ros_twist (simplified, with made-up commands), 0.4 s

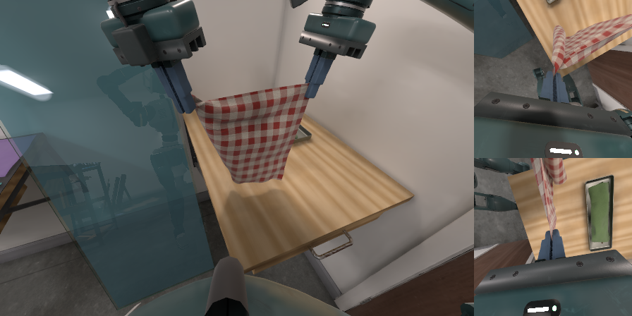R 479 -164 1101, -7 19 -98, 94 33 -1, 2. L 395 70 1117, 6 -20 -98, -38 -91 16, 4. Base. Head -2 42. Camera 113 -3 1251, 74 -3 -67, -4 -100 0

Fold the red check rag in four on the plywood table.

right_twist: {linear: {x: 0.000, y: 0.000, z: 0.000}, angular: {x: 0.00, y: 0.00, z: 0.00}}
right_gripper: {position: 0.003}
left_twist: {linear: {x: 0.001, y: -0.009, z: 0.002}, angular: {x: -0.09, y: 0.12, z: 0.60}}
left_gripper: {position: 0.006}
cmd_vel: {linear: {x: 0.000, y: 0.000}, angular: {z: 0.000}}
head: {pan: 0.00, tilt: 0.00}
